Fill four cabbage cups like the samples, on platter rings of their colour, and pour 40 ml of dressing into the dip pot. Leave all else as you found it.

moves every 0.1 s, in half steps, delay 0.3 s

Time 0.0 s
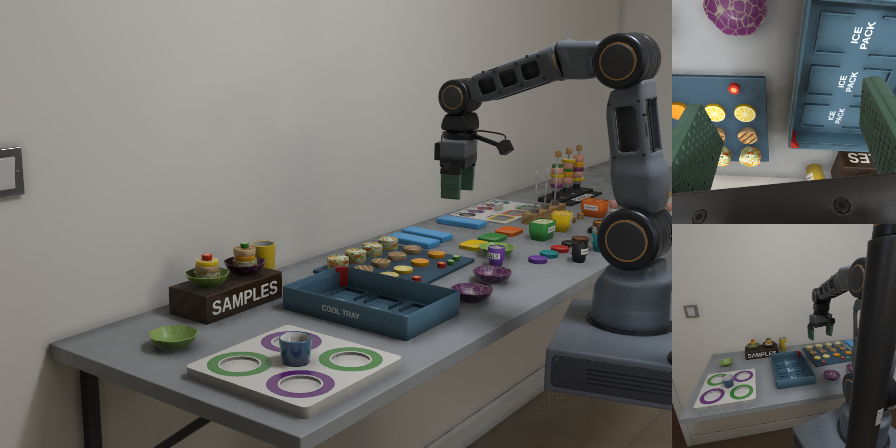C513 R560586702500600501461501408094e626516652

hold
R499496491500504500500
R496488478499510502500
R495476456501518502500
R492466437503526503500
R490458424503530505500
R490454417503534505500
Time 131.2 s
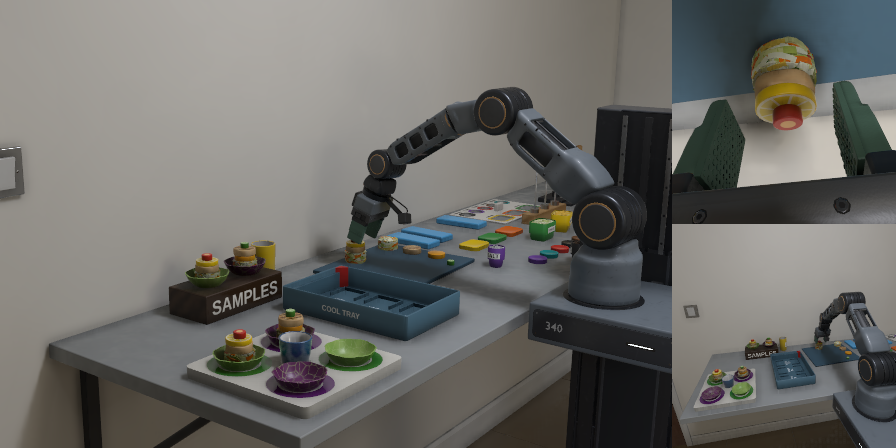C513 R513630782470594519446500416062e585547723

R498516501
hold
R502500501502500501497
hold
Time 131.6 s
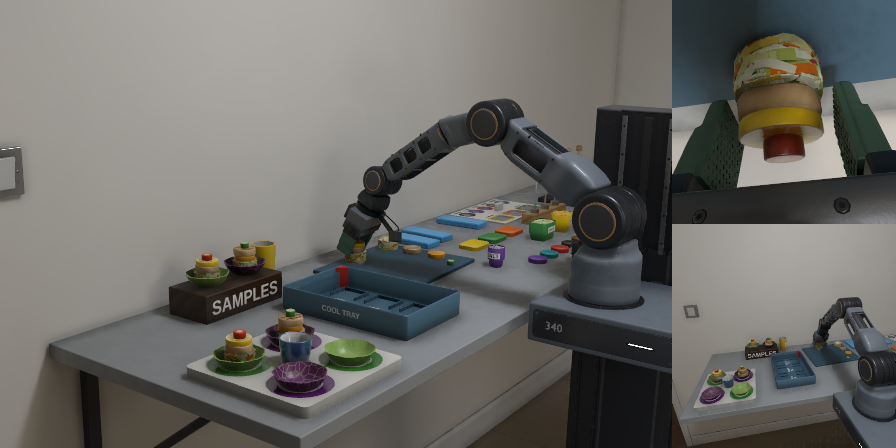C513 R507638785463590523446500416059e582553725

R500498500500500500497
hold
R500500500500500500497
hold
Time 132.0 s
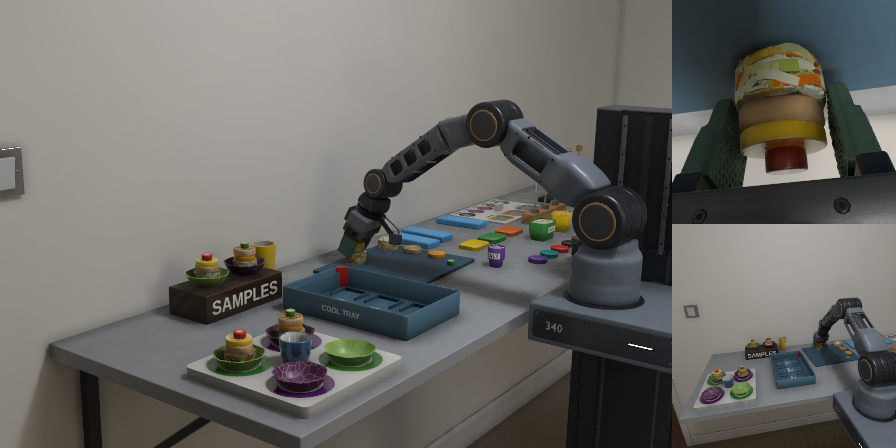C513 R507639786463590523446500416055e582553726

hold
R500486494
R498472485
R497464461
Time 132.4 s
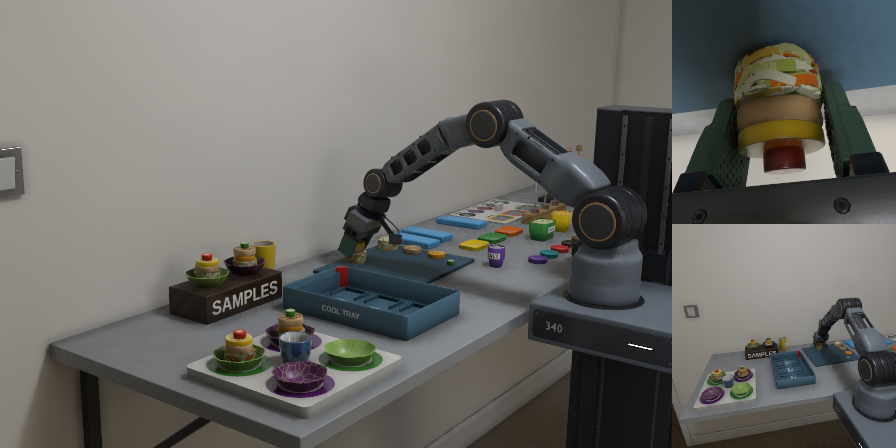C513 R507639786463590523446500416050e582553726

R499466437500502500500
R497462415
R498462403
R496462396498502499500
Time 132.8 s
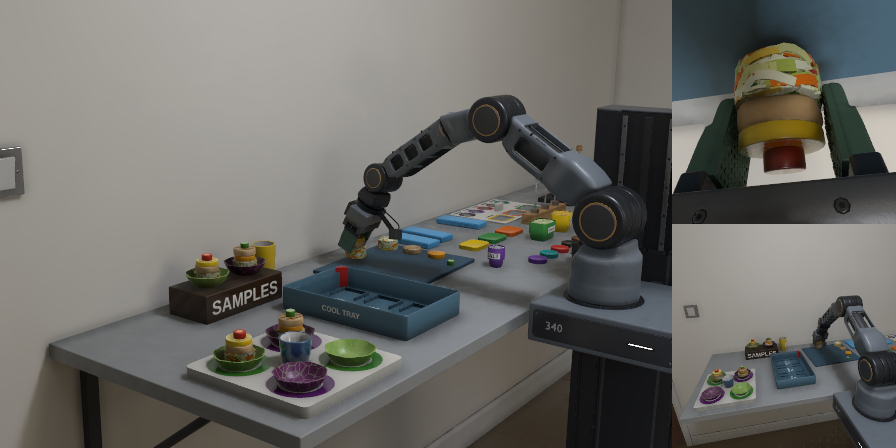C513 R507633780463590523446500416050e584546720

R496466396
R495472394
R496480390501502498500
R497490388
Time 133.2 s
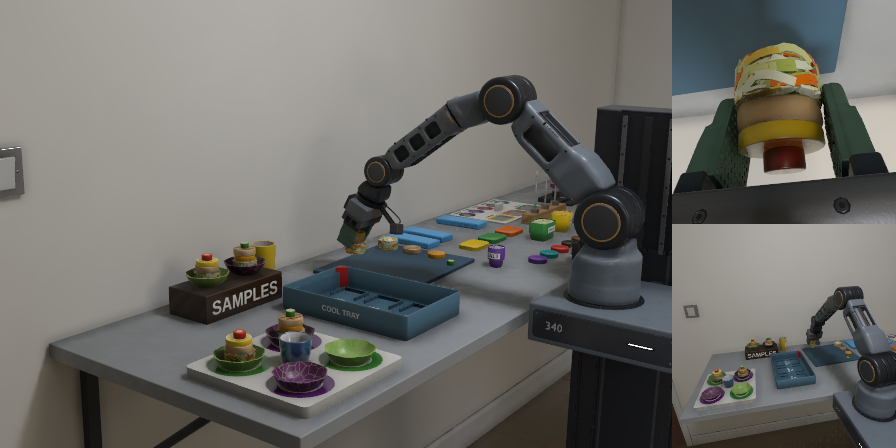C513 R506626762463590524445500416050e586538711

R497496388498502499500
R497498388
R496500390
R496500390500502500500
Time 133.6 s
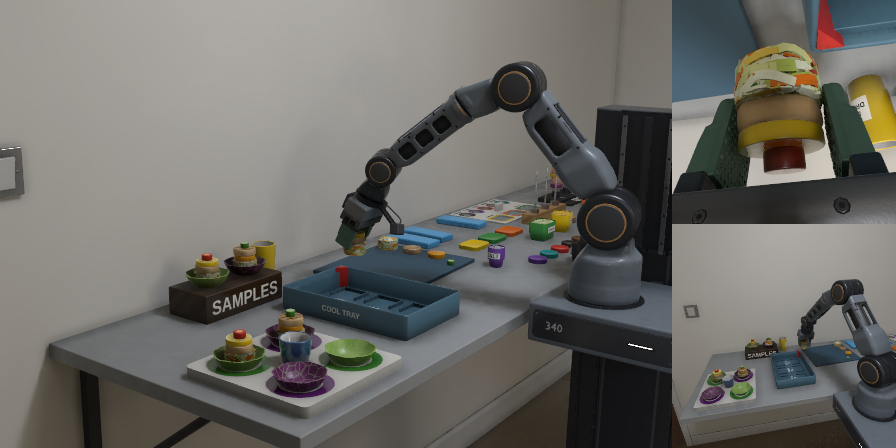C513 R506622739464590525444501417050e589531700

R496500390
R497500388498502499500
R497500388498502499500
R496500390
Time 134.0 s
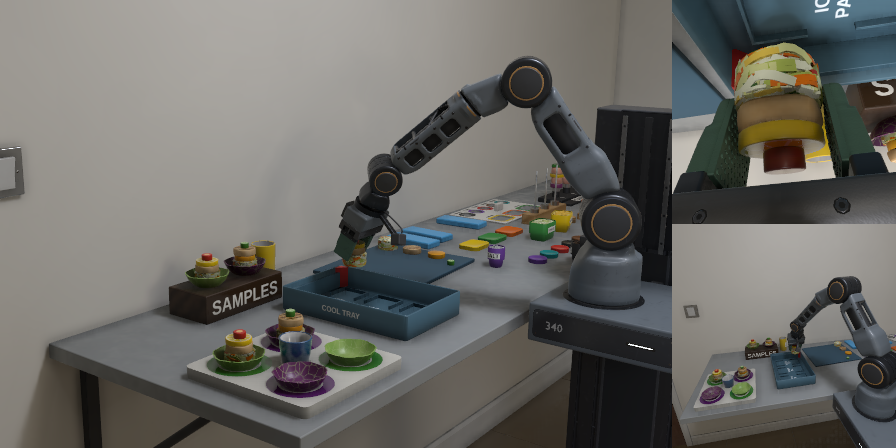C513 R505622716464590525443500418050e590528690

R496500390501502498500
R496500390
R496500390498502499500
R497500388
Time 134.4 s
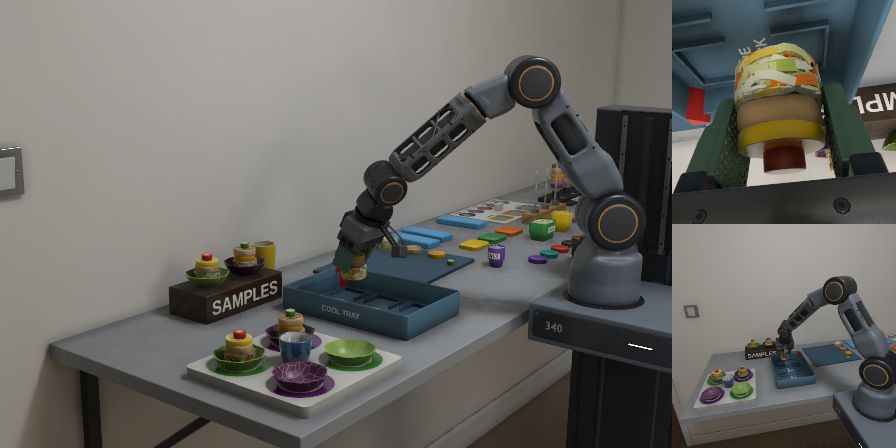C513 R504621689464590525442500419050e590528678

R496500390500502500500
R496500390
R496500390
R496502390498502499500
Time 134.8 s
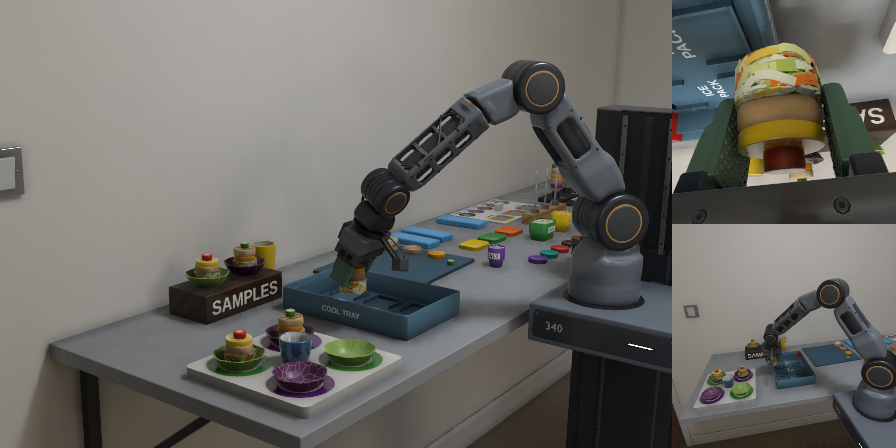C513 R503621668465590526440500420050e589530671

R496508390
R497516394500502500500
R497522401
R497532420
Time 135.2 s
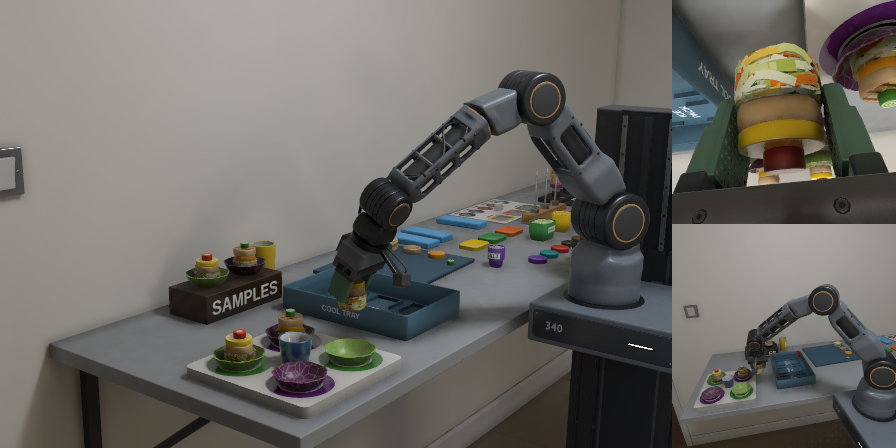C513 R502622644466590526439500421050e586535661

R499538443
R499538468
R500530487
R499516498
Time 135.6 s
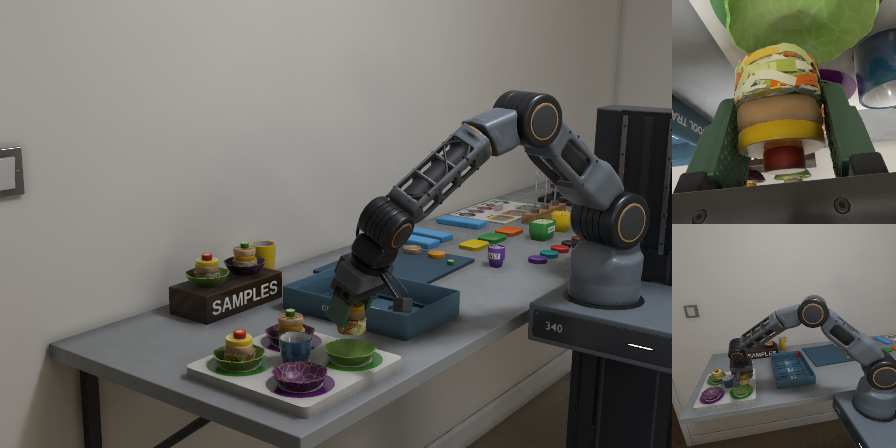C513 R501626623466590527438500421050e582543650

hold
R500500500
hold
hold
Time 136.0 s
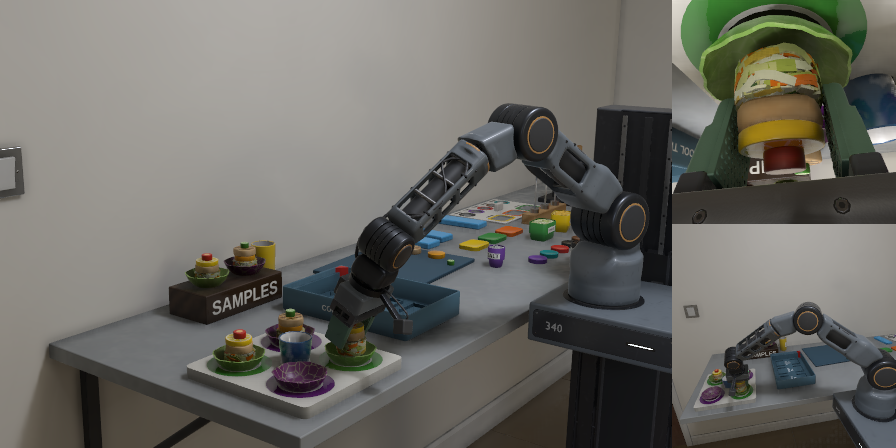C513 R501633619466590527438500421050e580548647

R500508500
R500516500500502500504
R502514501
R500506500
hold
